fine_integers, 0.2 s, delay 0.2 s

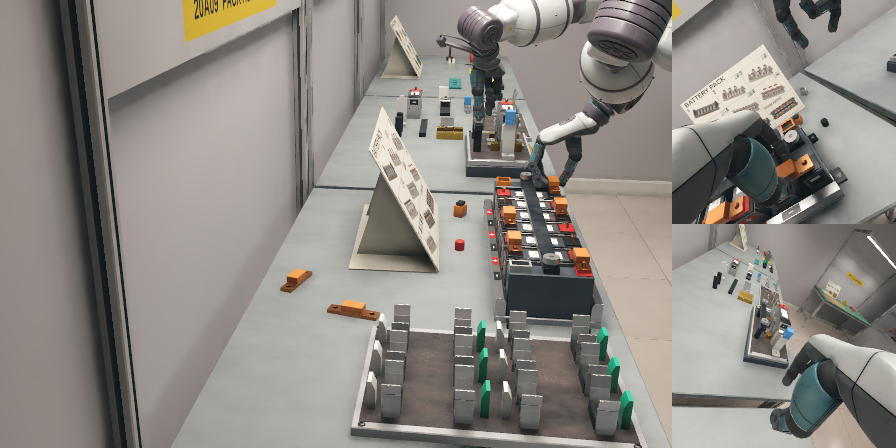R 719 -430 227, 0 0 -100, -42 -91 0, 25, tips 21 26 153, 22 89 154, 8 54 93. L 561 -224 113, 3 -1 -100, -100 2 -3, 20, tips 22 -38 153, 33 -78 155, 9 -78 154. Base. Camera 829 1589 660, 13 -93 -35, -99 -14 0
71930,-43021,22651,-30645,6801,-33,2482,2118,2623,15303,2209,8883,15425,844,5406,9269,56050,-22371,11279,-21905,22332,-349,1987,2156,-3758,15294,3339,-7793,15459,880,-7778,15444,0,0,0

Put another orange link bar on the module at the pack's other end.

71910,-43005,22675,-30646,6802,-36,2467,2117,2633,15304,2152,8854,15417,875,5474,9234,56047,-22391,10413,-21904,22325,-393,508,2250,-5378,14822,3251,-7085,15231,833,-6990,15147,7,-4,-1
